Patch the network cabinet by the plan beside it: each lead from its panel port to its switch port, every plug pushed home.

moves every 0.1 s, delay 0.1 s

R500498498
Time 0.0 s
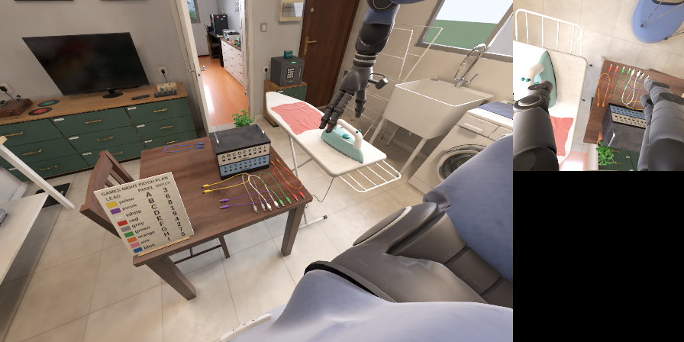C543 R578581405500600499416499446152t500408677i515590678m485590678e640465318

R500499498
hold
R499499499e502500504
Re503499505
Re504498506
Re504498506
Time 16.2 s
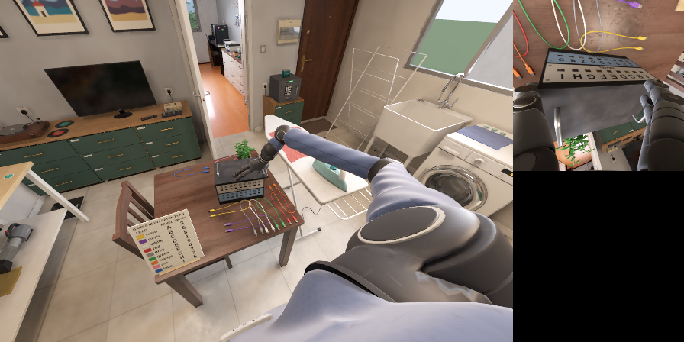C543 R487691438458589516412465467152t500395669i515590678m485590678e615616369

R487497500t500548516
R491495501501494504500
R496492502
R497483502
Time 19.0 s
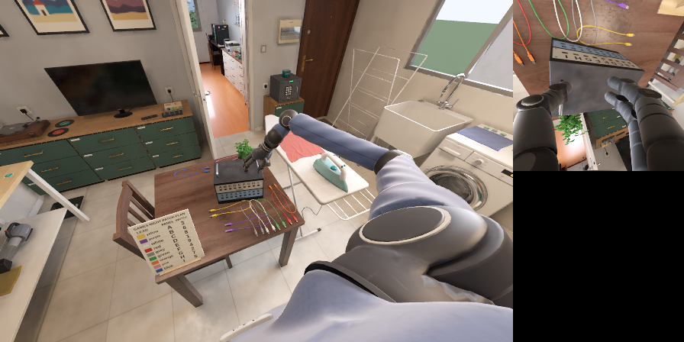C543 R490673439455588514415462463054t500444681i515523682m485518682e620608371

Rt500511497i500494497m500481493
Rt500510497i500492497m500482493
Rt500507497m500482491
Rm500483490
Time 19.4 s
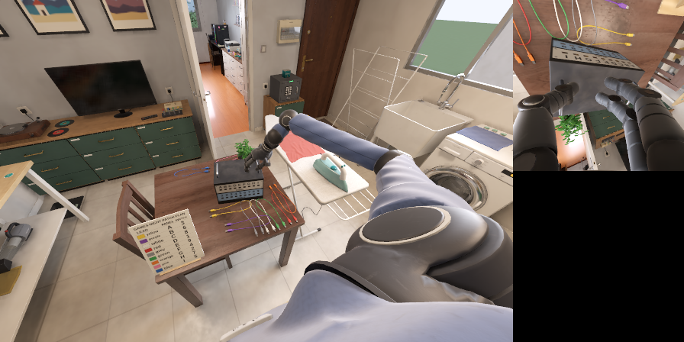C543 R490673439455588514415462463030t500457678i515518679m485502675e620608371

Rm500484490
Rm500487491
Rm500492492
Rm500494493
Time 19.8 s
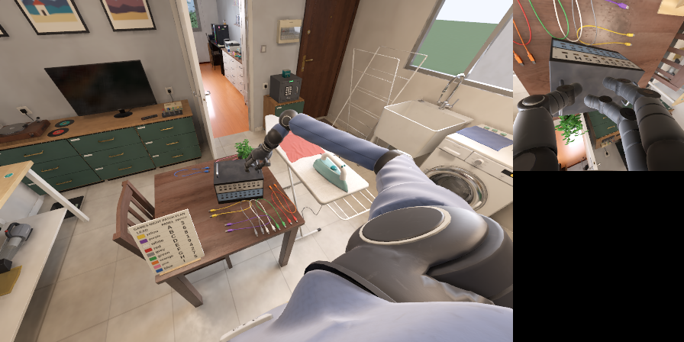C543 R490673439455588514415462463017t500460676i515517679m485484663e620608371

Rm500496494
Rm500497494
Rm500497494
R501498498m500498494
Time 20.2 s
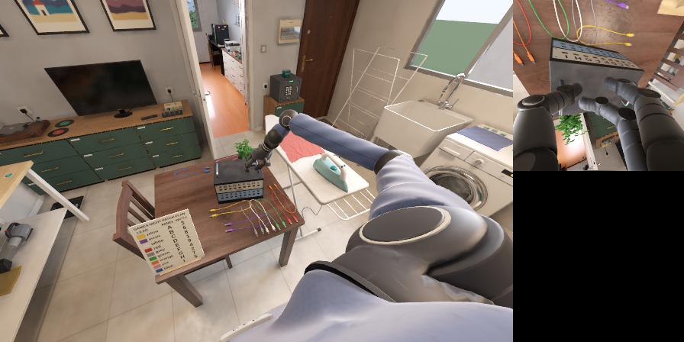C543 R490673439455588514415462463014t500460676i515517679m485479655e620608371

R508494495495501499500m500498494e503490503
R518491491490503497500m500498494e505478507
R528503488484505495500m500498494e505470510
R534522484479506494500m500498494e502471511
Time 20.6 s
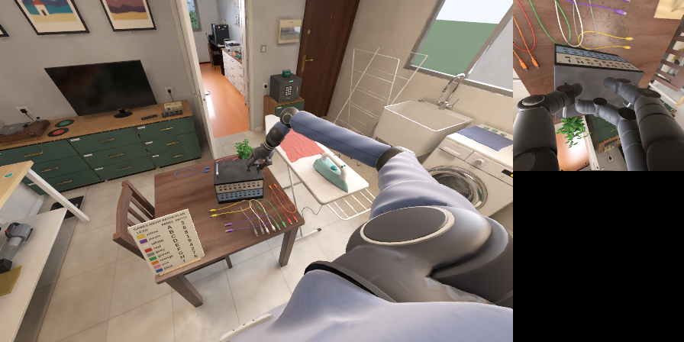C543 R495672437458590507413461469013t500461676i515517679m485476648e622600373

R537533484476506492500m500499494e496476512
R537535484476506491500m500499494e489481515
R537535485477507489500t500502499m500499494e483484517
R537535484477507488500t500504499m500499494e478488518
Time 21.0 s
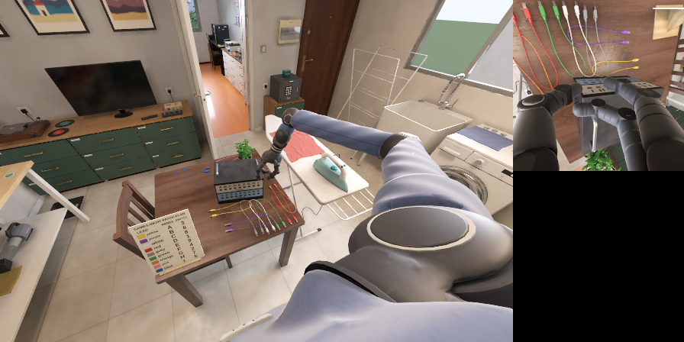C543 R510686430467592480407465490012t500460676i515517679m485474640e619591378

R536534484478506487500t500505498m500499494e471490521
R535535484479506486500t500505498m500500494e465491523
R532532485481505486500t500503497m500500494e461489524
R529528486484504487500t500503497m500500494e459488524
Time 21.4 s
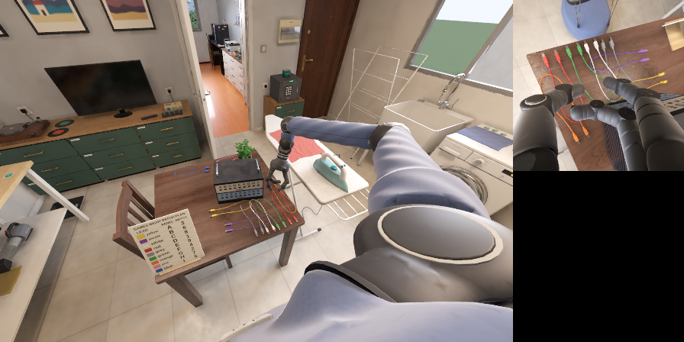C543 R526701423480587454402482508006t500466674i515517679m485473632e608586386

R528527487486503487500m500500494e454490524
R529528487486503487500t500503497m500501494e447494524
R529529486486503486500m500501494e439500523
R530530486487503486500t500502498m500501494e434509520
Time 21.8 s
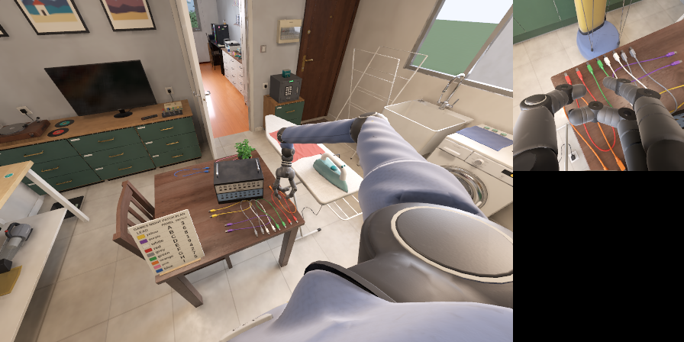C543 R539714417492577437401502516003t500469670i515517679m485474625e589583395

R530531486488502487500m500501495e429519515
R526532487491501489500e434526508
R518531491496500493500e448525504
R511523493e466519502
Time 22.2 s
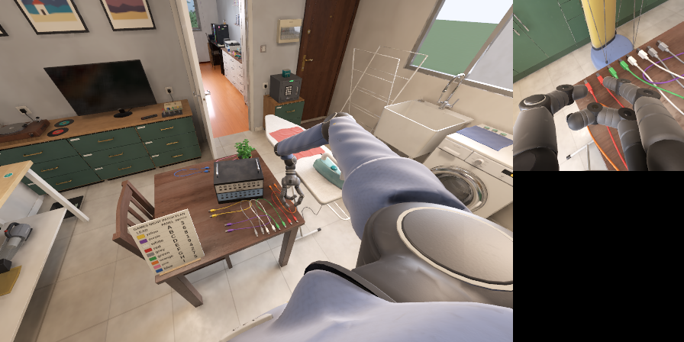C544 R552727412501567425404521517002t500471669i515517679m485475619e567589399

R506511495e480511501
R502503496501499499500e488506501
Re490506501
hold
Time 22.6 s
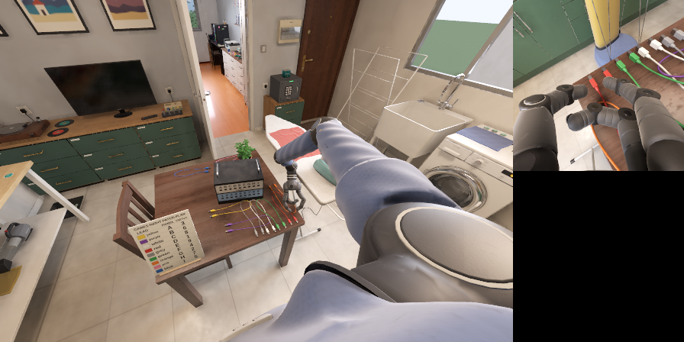C543 R554732411503566425404523516002t500471669i515517679m485475619e564590399

hold
Rt500509499
hold
R500498498
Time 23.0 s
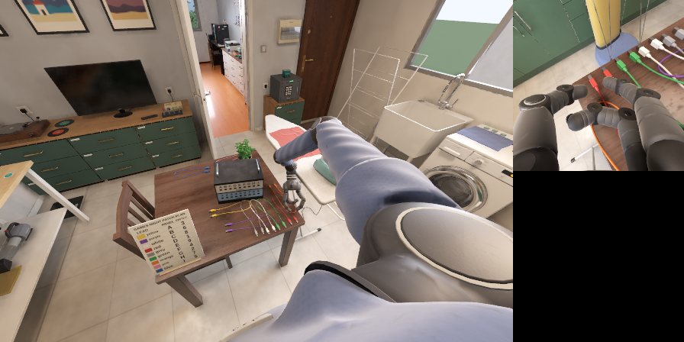C543 R554732411504566425404523516000t500475669i515517679m485475619e564590399

Rt500503500
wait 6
R500498497
R501498497
R501498497
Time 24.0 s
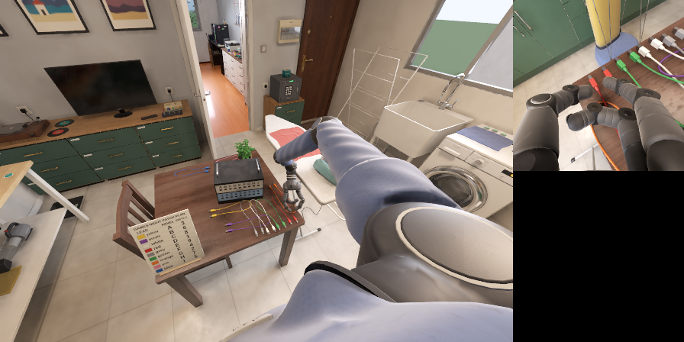C543 R554732411503566425404523516000t500480668i515517679m485475619e564590399

hold
hold
R504510492500501500500
R507522488
R507523489
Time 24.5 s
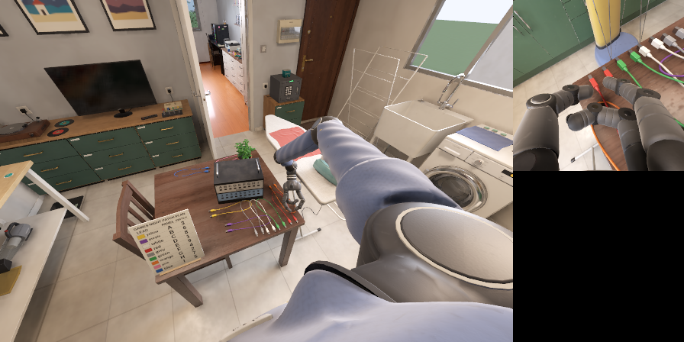C543 R555736410503566425404523517000t500480668i515517679m485475619e565594398

R502514495500500501500
R501506493
R503501488
R505498487
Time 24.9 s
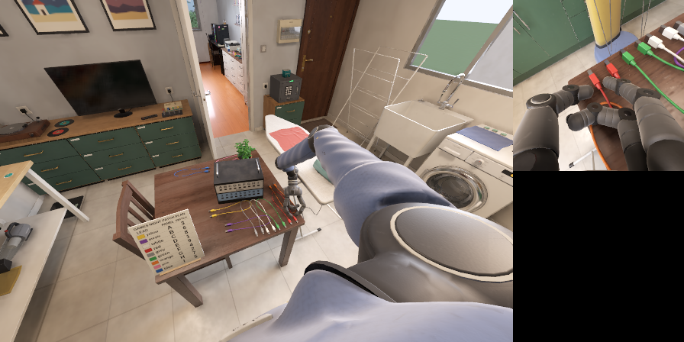C544 R557742407502566425404523517000t500480668i515517679m485475619e566597397

R505498488
R503498491
hold
R500498497
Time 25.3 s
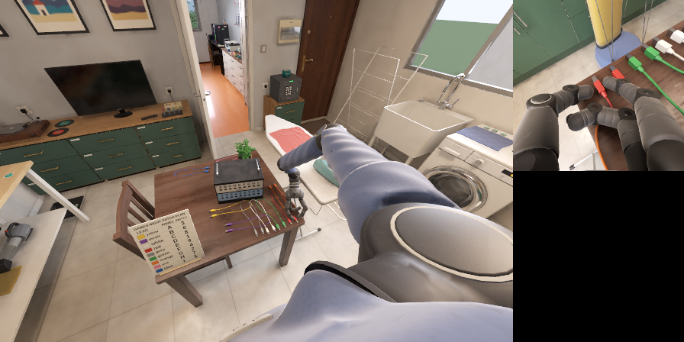C543 R558742404502566425404522517000t500480668i515517679m485475619e570596397

hold
hold
hold
R500500498500500499500
R499502499500499499500
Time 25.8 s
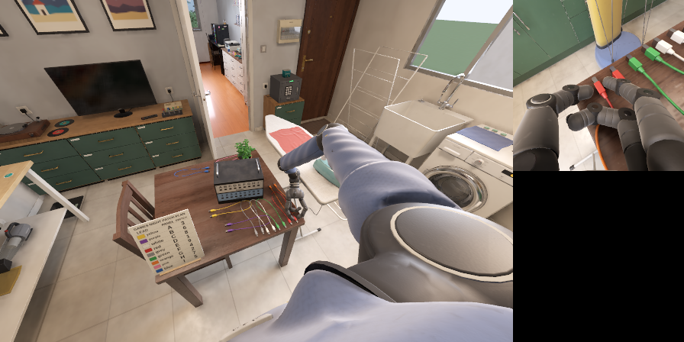C543 R558742404502566425404522517000t500480668i515517679m485475619e570596397

hold
hold
hold
R500499498
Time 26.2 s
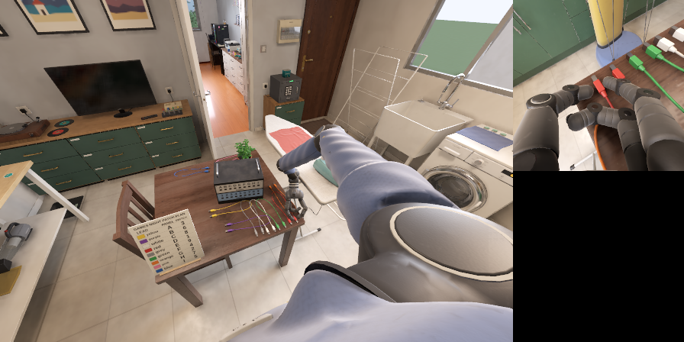C543 R558743404504566425404523516000t500480668i515517679m485475619e568597397

R500500498
hold
Ri500501499
hold
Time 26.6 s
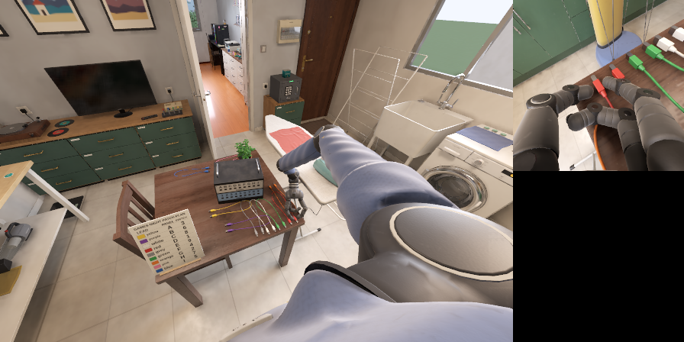C543 R558743404503566425404523516000t500480668i515516678m485475619e568598397

hold
R499500498i500502501
Rt500501499i500503502
Rt500502497i500503503
R500500497t500501497i500504503
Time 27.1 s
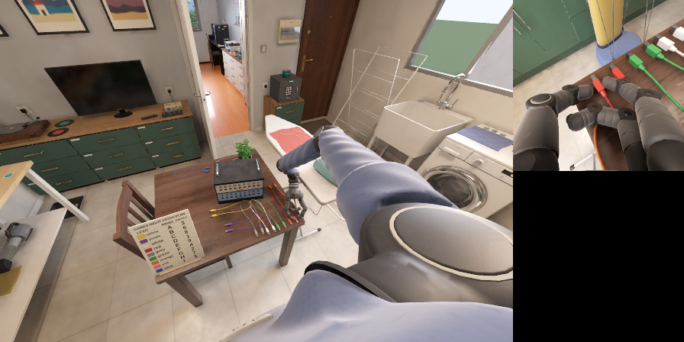C543 R558743404503566425404523516000t500480668i515515677m485475619e567598397

Ri500505503
Rt500499501i500507503
Rt500507502i500504503
Rt500507502i500482492
R500501497
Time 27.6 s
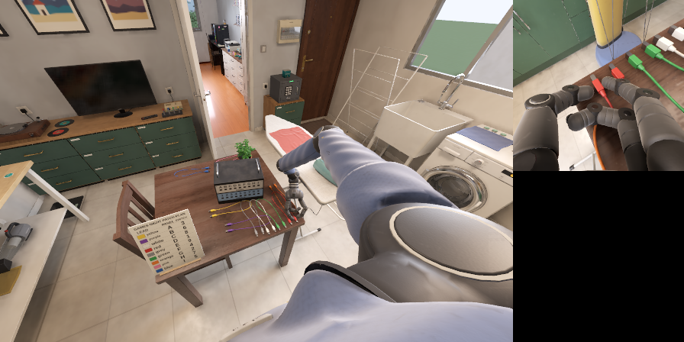C543 R558743404503566425404523516000t500484667i515515678m485475619e567598397

Rt500504500
Rt500507497
Rt500511494
Rt500513494
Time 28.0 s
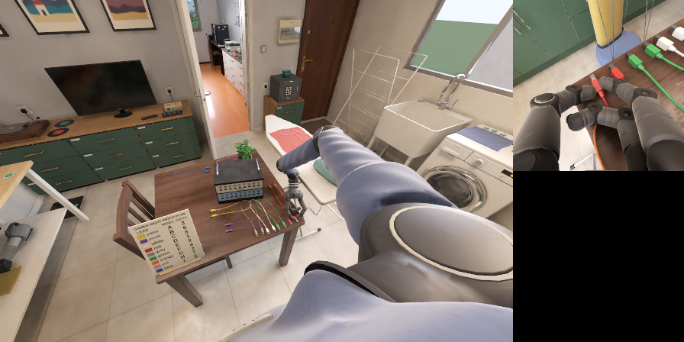C543 R558743404504566425404523516000t500485668i515509676m485475619e567598397

Rt500514493
Rt500515492
Rt500516492
Rt500517491
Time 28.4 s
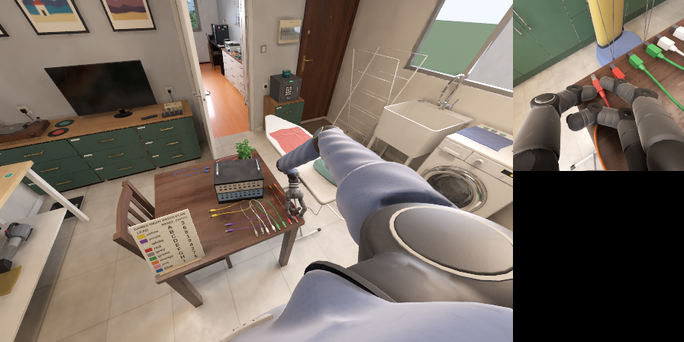C543 R558743404504566425404524516000t500486667i515511676m485475619e567598397

Rt500518491
Rt500518491
R498500497
R498494497
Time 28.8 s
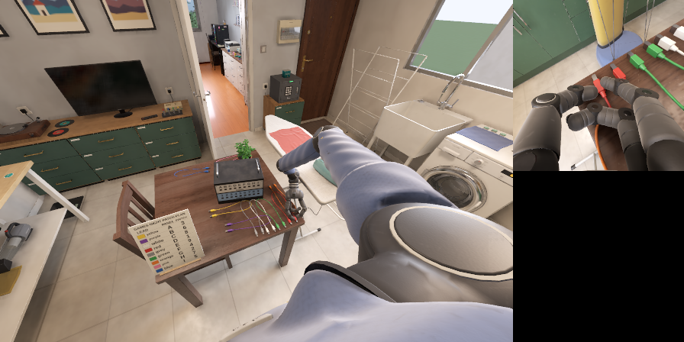C543 R558743404504566425404524516000t500488667i515513677m485475619e567598397

R497486497t500515492
R494476496502499501500t500511493
R491470493504498501500t500508495
R485473489508495503500t500504496e535466499
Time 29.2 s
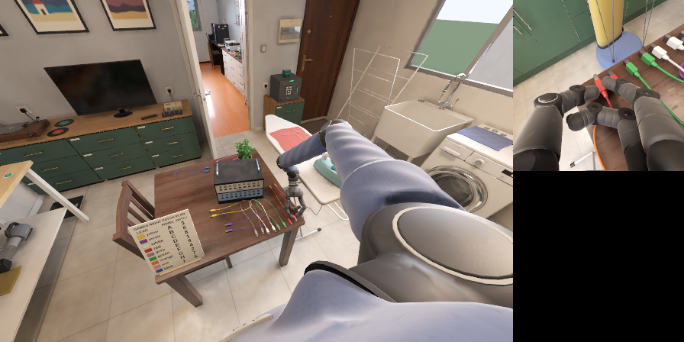C544 R556735403504568427404522515000t500490667i515514677m485475619e577589397

R480479487514492505500t500501497e541466497
R477484487518488508500t500499497
R475488487521485510500e546481487
R475491487521482512500e545488483
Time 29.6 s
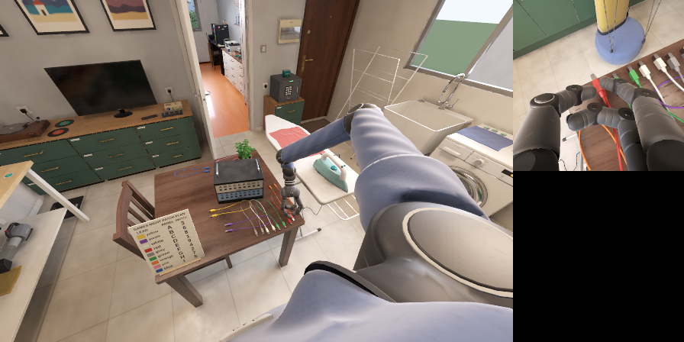C543 R546729398507584447401510502000t500484667i515509676m485475619e596575394

R475492487520480514500
R475493488518477514500
R475495488514475513500
R474497489510472511500
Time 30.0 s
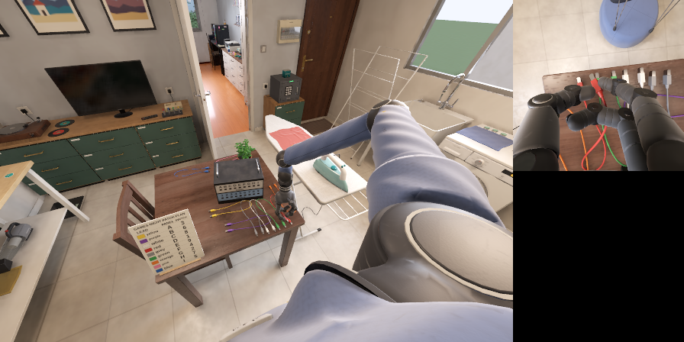C543 R535727394503596471405494470000t500484666i515508675m485475619e607571390

R474497490506470507500
R473497491502469504500e476505511
R473497492500468501500e469508513
R474498491500468500500
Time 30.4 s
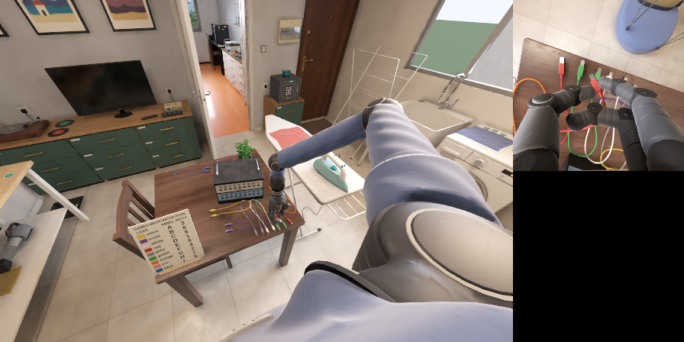C543 R525727391507597478429490431000t500484666i515508675m485475619e599572394

R474497492500468500500
R475498492500468500500
R474498493500468500500e457498514
R475498493500467499500e461503511
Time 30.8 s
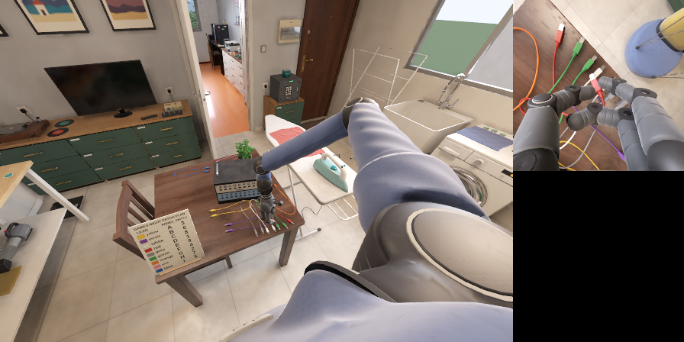C543 R514727388516597483469489406000t500483667i515508675m485475619e583572399

R475498494501467499500e468510507
R475499494500468500500e469509506
R474499494500468500500e464503507
R474498495501468500500
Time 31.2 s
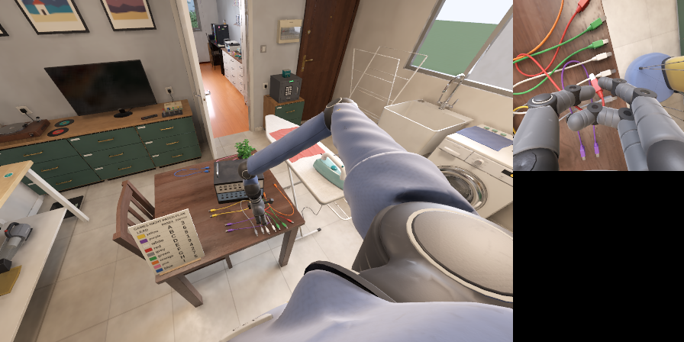C543 R504726387522597493516489402000t500483667i515508675m485475619e569574402

R472498495502468501500
R471498497504471505500
R471498498507479514500
R474499499509488523500
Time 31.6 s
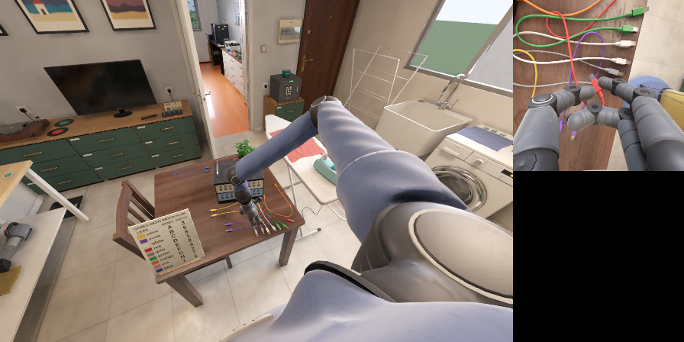C543 R493726386514599506554498416000t500483667i515508675m485475619e563574403

R478499501509497529500
R481499503508503531500e579512478
R484499504506507531500e575514474
R485499505506509530500
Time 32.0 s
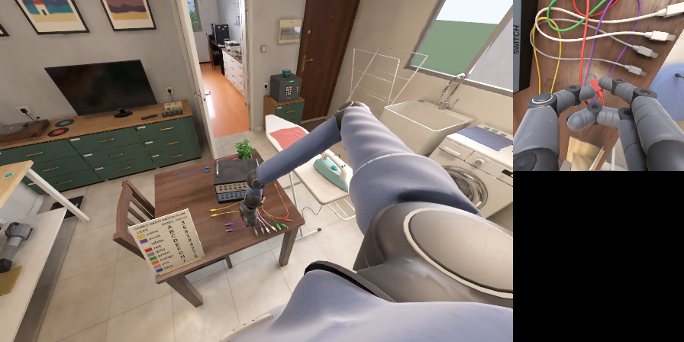C543 R481727387474595517549528417000t500483667i515508675m485475619e588578397

R487499505506510529500
R488500505506510529500
R489500506506509528500
R490500508507509528500
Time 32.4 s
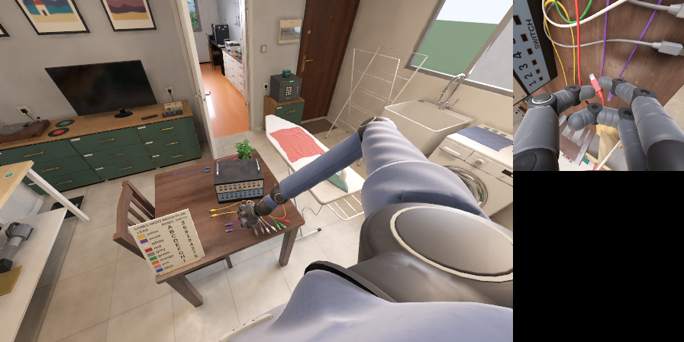C543 R474727390445578529523548415000t500483666i515508675m485475619e606589387

R489500508507510529500
R488501510509510529500
R486502511511509527500e486553485
R481502516516507524500e473558487
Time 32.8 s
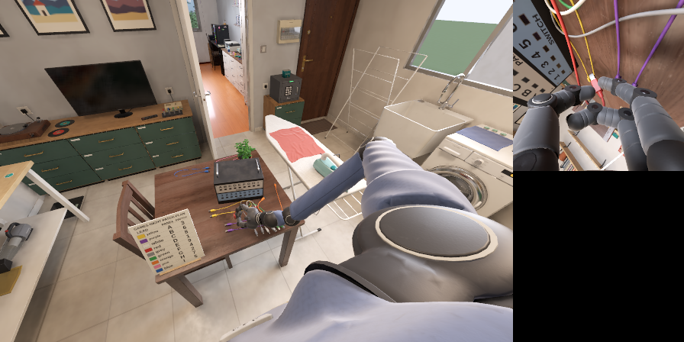C543 R468727395425550544492560420000t500483666i515508675m485475619e605606381

R475501522522505519500e463561487
R471502526525503513500e457556488
R469502529524502509500e455548490
R470501530519502505500e460535493
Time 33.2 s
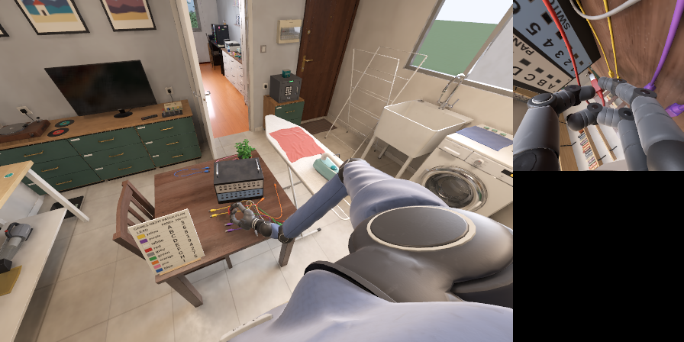C543 R456728406420518557477578442000t500483666i515508675m485475619e589627377

R473501528512501503500e468523496
R480501524506501502500e477513499
R485502519e483507500
R491501512
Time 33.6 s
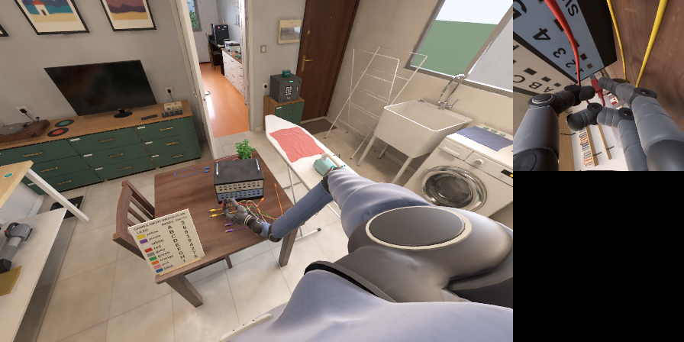C543 R447729417420509559474584452000t500483666i515508675m485475619e579633376

R495499505
hold
hold
hold
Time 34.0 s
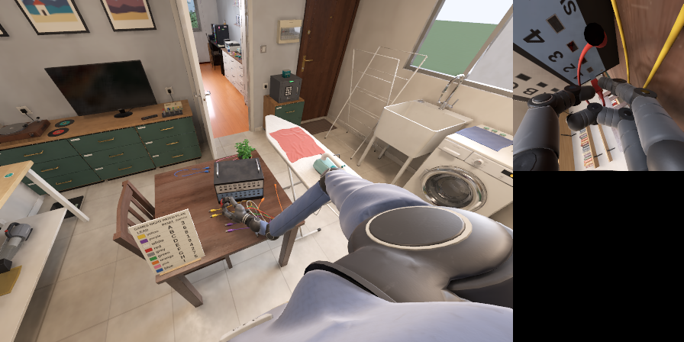C543 R446729418420509559474583452000t500483666i515508675m485475619e578634376

hold
R500499499
R500499500
R500499500
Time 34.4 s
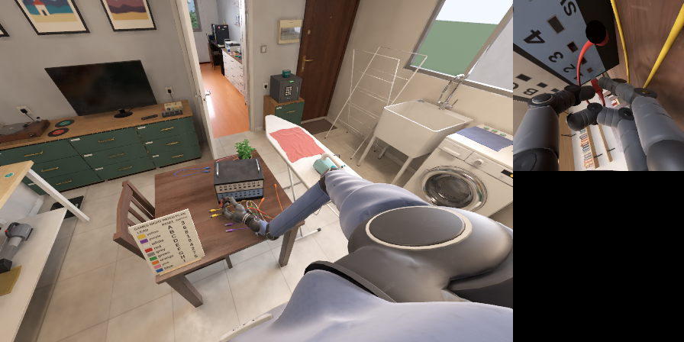C543 R446730418420509559474583452000t500483666i515508675m485475619e578634376

hold
hold
R500499502501503500500
R500500504501506499500
R500500502501505499500
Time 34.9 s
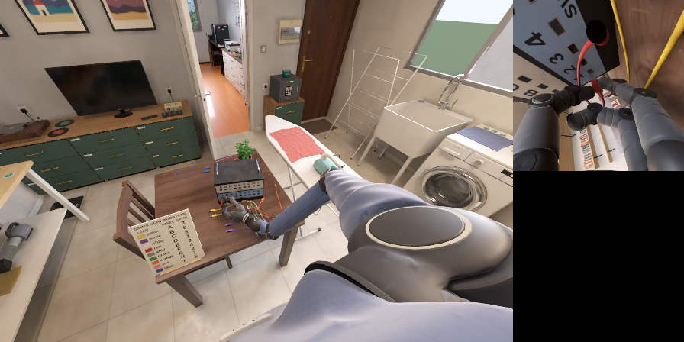C543 R446730419422509562473584453000t500483666i515508675m485475619e577635376

hold
hold
hold
R499498499
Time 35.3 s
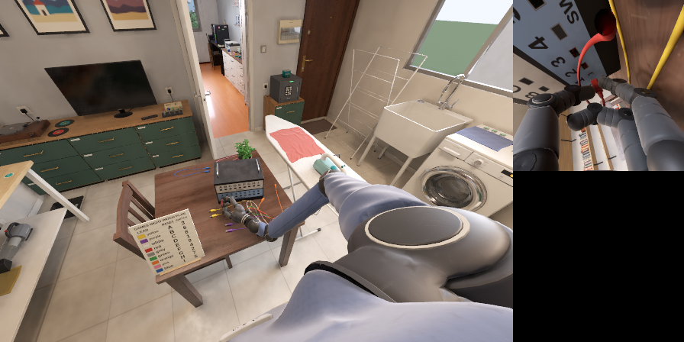C543 R446730420424509564472584454000t500483666i515508675m485475619e577636375

hold
hold
hold
R499498500500501501500
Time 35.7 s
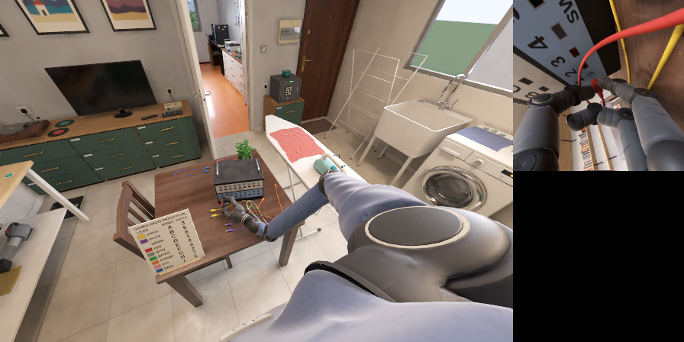C543 R446730420424509564472584454000t500483666i515508675m485475619e577636375

R499498500501501502500
R498498500
R499499500500500501500
hold
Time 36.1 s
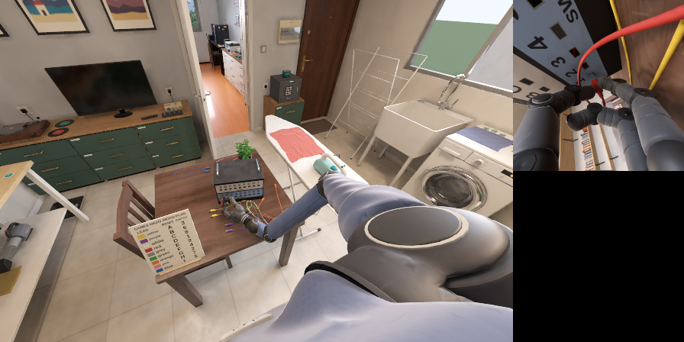C543 R445730421424507565470584455000t500483666i515508675m485475619e576637375

R501498499
R501498500
R501499500
hold
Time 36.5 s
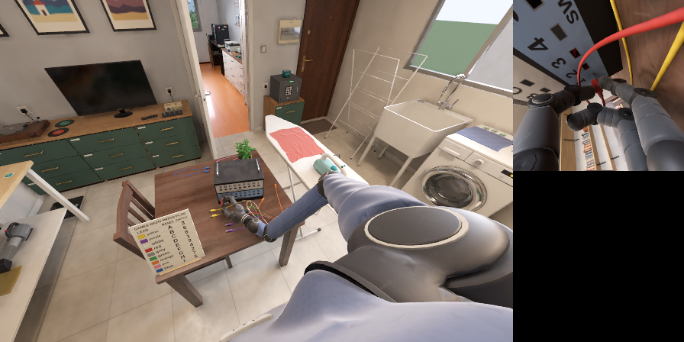C543 R446730421424507565469584455000t500483666i515508675m485475619e576637375

R499499500
R498499500
R498498499
R499498499501500498500
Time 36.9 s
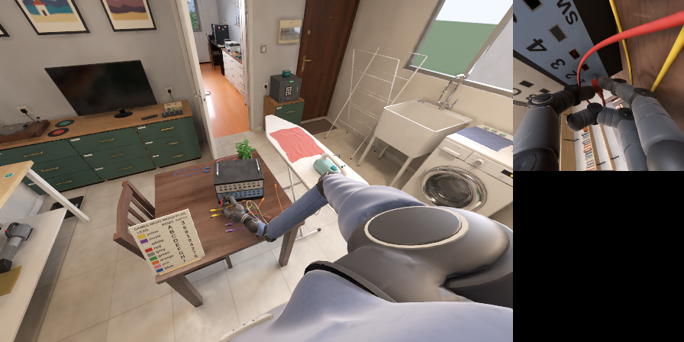C543 R445730421424507565469584455000t500483666i515508675m485475619e576637375

R500497500501500497500
R501498501500500499500
R501498501499500502500
R500499500499500504500
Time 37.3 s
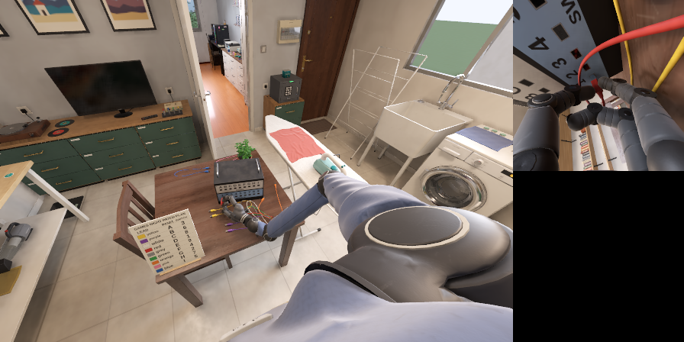C543 R446730422424509565471584455000t500483666i515508675m485475619e576637375

R499499500500500504500
hold
R499498500500500498500
hold
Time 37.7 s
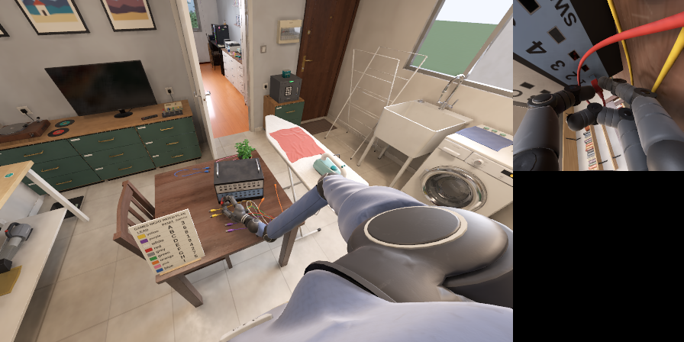C543 R445730422424506565468583454000t500483666i515508675m485475619e576638374

hold
hold
R500498498
R500498496
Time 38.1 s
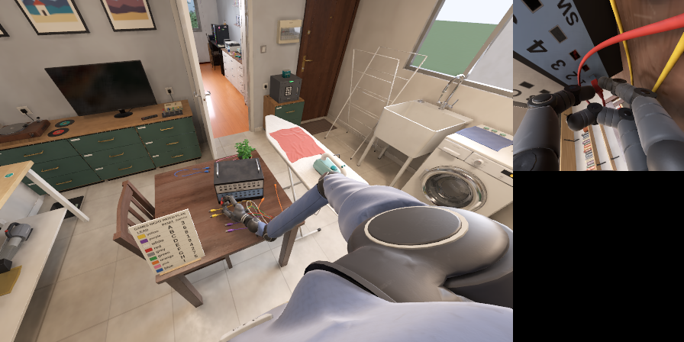C543 R445730422424508565469583454000t500483666i515508675m485475619e576637375

R500498496
R500498496
R500499496
R500499496
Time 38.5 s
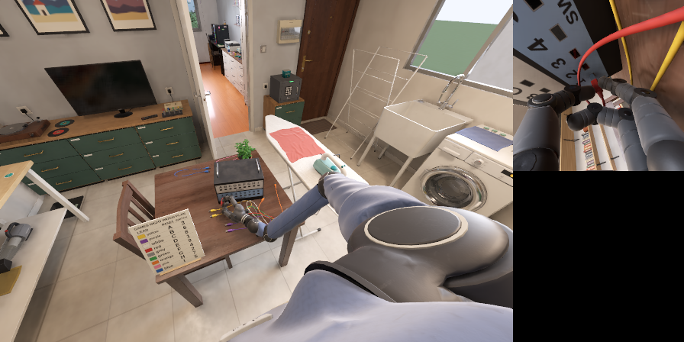C543 R446730421424508565469583454000t500483666i515508675m485475619e576638374

hold
hold
hold
R498498499501500500500e495500502
R497498500
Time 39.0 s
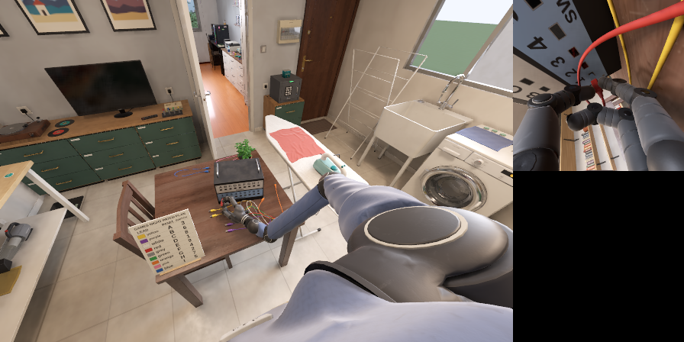C543 R446730420424508565469584454000t500483666i515508675m485475619e576638374

R497498500
R499498500500501500500
R500498500
R501498500
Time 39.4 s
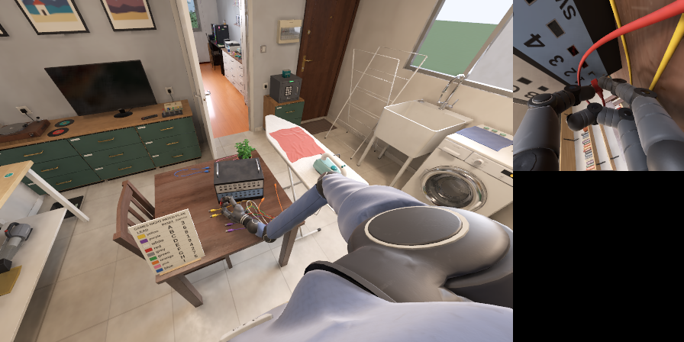C543 R445730420425507565469584455000t500483666i515508675m485475619e575638375

hold
R501499500
hold
R499499500
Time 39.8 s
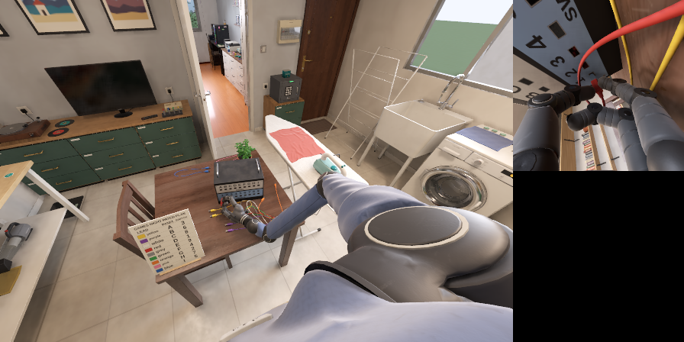C543 R445730421425507565469584455000t500483666i515508675m485475619e575637375

R497499500
hold
R499497499500500498500
R501497500501500497500
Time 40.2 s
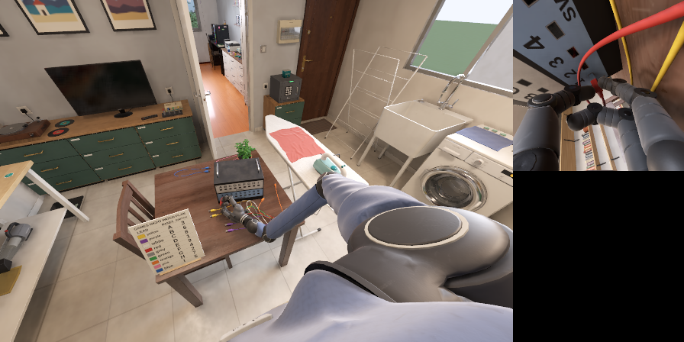C543 R445730421425507565469584455000t500483666i515508675m485475619e575637375

R501498500500500499500
R501499500500499503500
R500499500500500504500
R499499500500500504500
